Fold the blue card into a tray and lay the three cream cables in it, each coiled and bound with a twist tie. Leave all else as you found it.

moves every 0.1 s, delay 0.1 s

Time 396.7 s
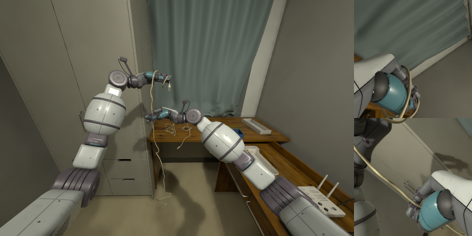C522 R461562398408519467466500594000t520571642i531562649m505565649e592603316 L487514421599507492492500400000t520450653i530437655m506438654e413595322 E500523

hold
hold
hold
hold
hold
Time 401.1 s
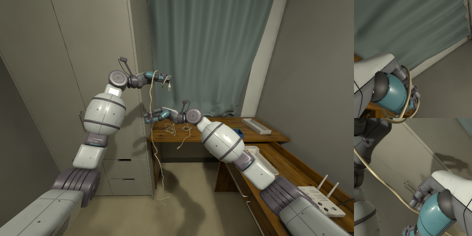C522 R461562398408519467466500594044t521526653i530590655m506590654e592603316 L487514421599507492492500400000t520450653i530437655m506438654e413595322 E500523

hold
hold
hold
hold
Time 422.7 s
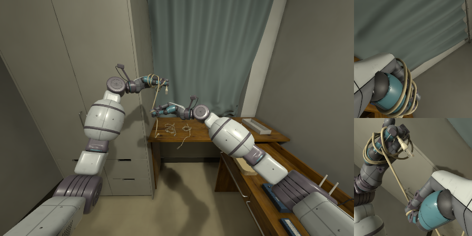C522 R470556401406517470469495595000t522558651i534571657m506565653e601596316 L484518422600504492492503400000t514451653i530442653m506440653e415601321 E500523

R489525493
hold
hold
hold
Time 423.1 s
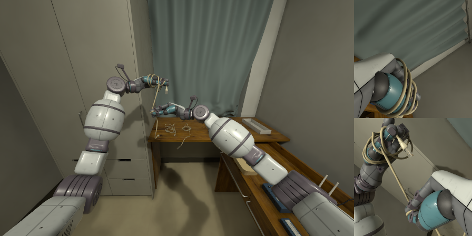C522 R470556401406517470469495595000t522558651i534571657m506565653e601596316 L483518422600504492492503400000t514451653i530442653m506440653e415600320 E500523

hold
hold
hold
hold
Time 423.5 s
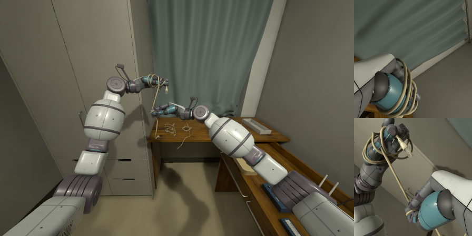C522 R470556401406517470469495595000t522558651i534571657m506565653e601596316 L483518422600504492492503400000t514451653i530442653m506440653e415600320 E500523

hold
R489516492 L505487498
R489507492 L506493498
R490500493 L505498499
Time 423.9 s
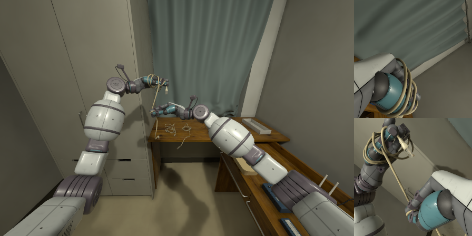C522 R469556401406517469468496595000t522558651i533570657m506565653e600596316 L484519421600504492492503400000t514451653i530441653m506440653e415601320 E500523

R493495494 L504502499
R495496496 L503501500t510468487
hold
Lt510468487
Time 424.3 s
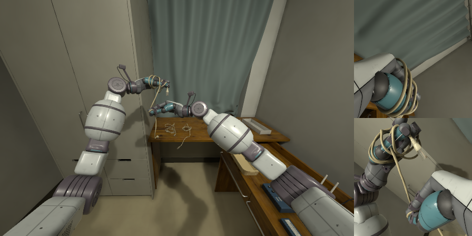C522 R467553399407519467467499594000t521556651i530567656m506564653e600592318 L485520421599506491491501400000t515451653i530441654m506439653e415601320 E500523

hold
hold
hold
L500499499500500500500
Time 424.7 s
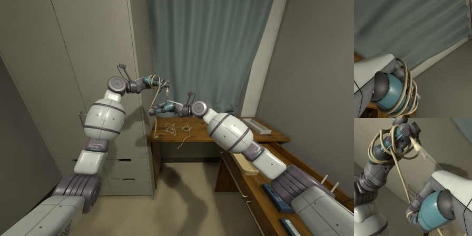C522 R467553399408519467466500594000t521556651i530567656m506564653e600592318 L485520421599507491491500400000t515451653i530441654m506439653e414600320 E500523

hold
L501499500
hold
hold
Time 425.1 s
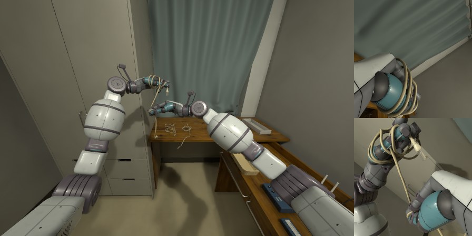C522 R467553399408519467466500594000t521556651i530567656m506564653e600592318 L485520421599506491491500400000t515451653i530441654m506439653e414600320 E500523

hold
hold
hold
R508501500498502506500
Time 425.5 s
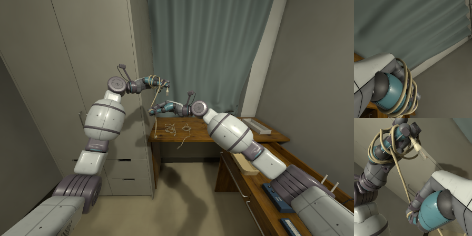C522 R467553399408519467466500594000t521556651i530567656m506564653e600592318 L485520421599506491491500400000t515451653i530441654m506439653e414600320 E500523

R517501502497504511500e510520486
R523502504496506514500e511525483
R524499505496506514500e509525483
R523500505496506514500e506527483
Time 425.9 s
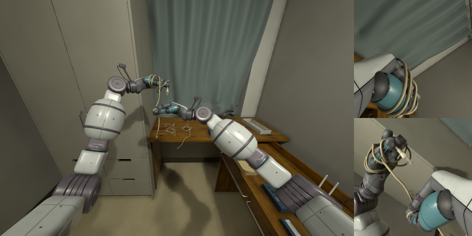C522 R472553401404507471471499596000t520556651i530566656m506564653e603598314 L485520421599506491491500400000t515451653i530440654m506439653e414600320 E500523

R521500504496506514500e503526483
R520500504496506514500e501526483
R519499504497505513500e499523485
R512501502498503509500
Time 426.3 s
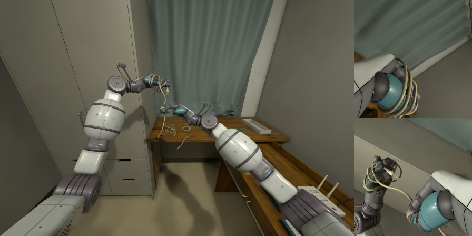C522 R482552403403485481481500598000t520556651i530566656m506564653e605608307 L485520421599507491491500400000t515451653i530440654m506439653e414600321 E500523

hold
R500499501
hold
hold
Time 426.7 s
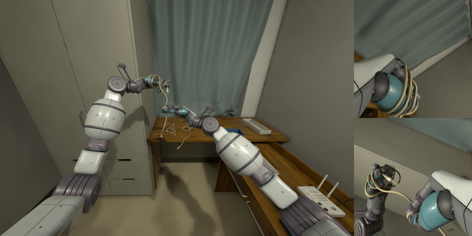C522 R485551404404479483483500598000t520556651i530566656m506564653e604612304 L485520421599507491491500400000t515451653i530440654m506439653e414600321 E500523

hold
hold
hold
hold
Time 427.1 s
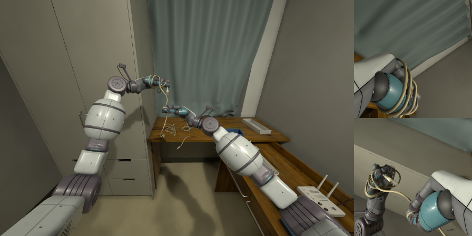C522 R484551404404479483483500598000t520556651i530566656m506564653e604612305 L485520421599507491491500400000t515451653i530440654m506439653e414600320 E500523

hold
hold
hold
hold
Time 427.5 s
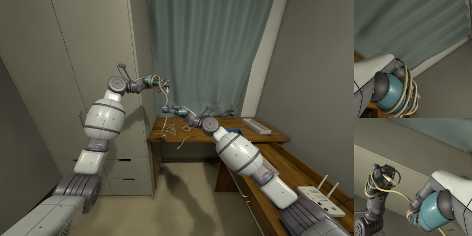C522 R484551404404479483483500598000t520556651i530566656m506564653e604612305 L485520421599507491491500400000t515451653i530440654m506439653e414600320 E500523

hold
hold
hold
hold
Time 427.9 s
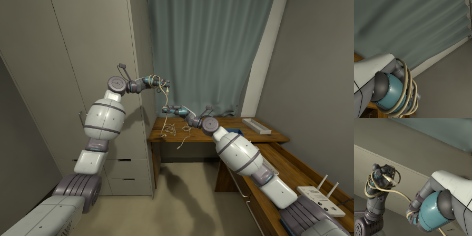C522 R484551404404479483483500598000t520556651i530566656m506564653e604612305 L485520421599507491491500400000t515451653i530440654m506439653e414600320 E500523

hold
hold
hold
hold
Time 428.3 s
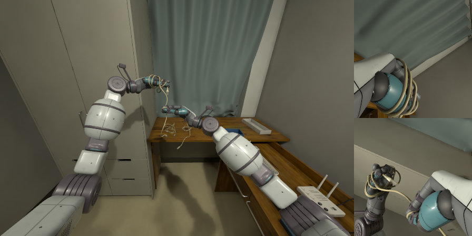C522 R484551404404479483483500598000t520556651i530566656m506564653e604612305 L485520421599507491491500400000t515451653i530440654m506439653e414600320 E500523

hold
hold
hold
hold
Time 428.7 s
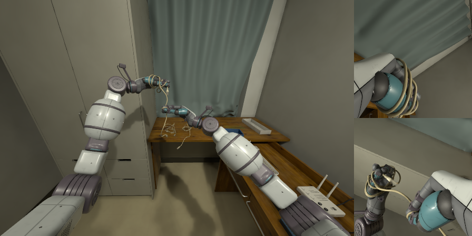C522 R484551404404479483483500598000t520556651i530566656m506564653e604612305 L485520421599507491491500400000t515451653i530440654m506439653e414600320 E500523

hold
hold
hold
R492497495503497489500 L498504502500500502500
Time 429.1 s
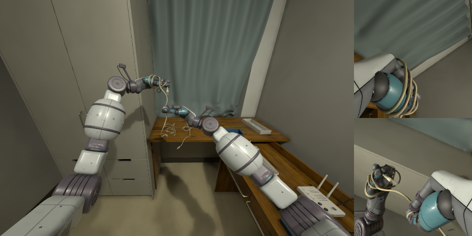C522 R484551404404479483483500598000t520556651i530566656m506564653e604612305 L485520421599507491491500400000t515451653i530440654m506439653e414600320 E500523

R484493490506494478500 L495508504500500503500
R481489488508493472500 L493508504500500504500
R480493488508493471500 L493511504500500504500
R481491488508493471500 L494511505500500504500
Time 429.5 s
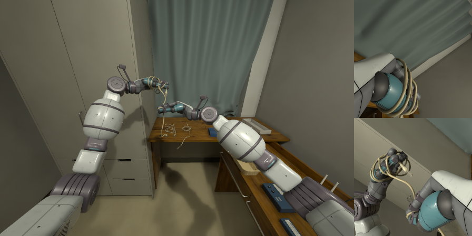C522 R478550400404509475475499597000t520556651i530566656m506564653e608598311 L483523423599511491491500400000t515451653i530440654m506439653e413599320 E500523

R483488489508494472500e498440522 L495513506501500504500
R487483489507496474500 L496517507501500505500
R492476488507498476500 L497523508500500505500
R496469488507499478500 L498527509500500506500
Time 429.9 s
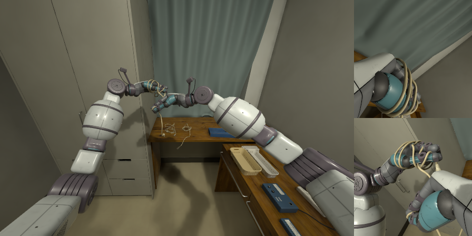C522 R472548396415543471467500595000t519555651i530565656m506564653e608575320 L481529425598516491491500400000t515451653i530440654m506439653e411599320 E500523

R499466488507500481500 L500528509501500506500
R500478493505500488500 L500518506
R500492497502500495500
L501501501
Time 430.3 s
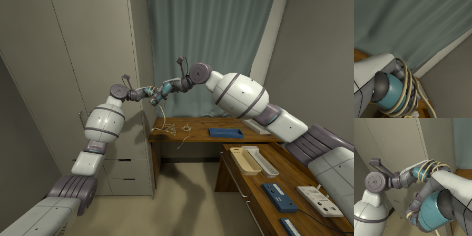C522 R472537392428565476467500595000t520555651i530565656m506564653e606556324 L481539429597523491491500400000t515451653i530440654m506439653e411600319 E500523

hold
hold
hold
L499498499
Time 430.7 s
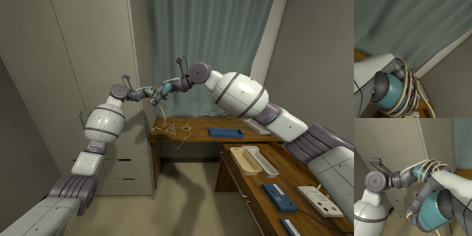C522 R472537391429566475467500594000t520555651i530565656m506564653e605555323 L481539429597523491491500400000t515451653i530440654m506439653e411600319 E500523

R498500499 L499498498
L499499499
hold
hold
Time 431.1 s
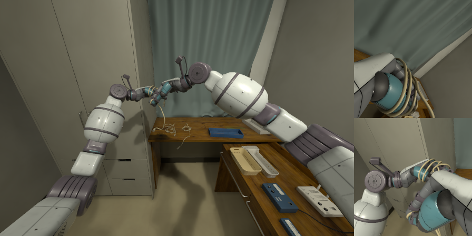C522 R472537391429566475467500594000t520555651i530565656m506564653e605555324 L480539428597523491491500400000t515451653i530440654m506439653e410600319 E500523

hold
hold
hold
hold
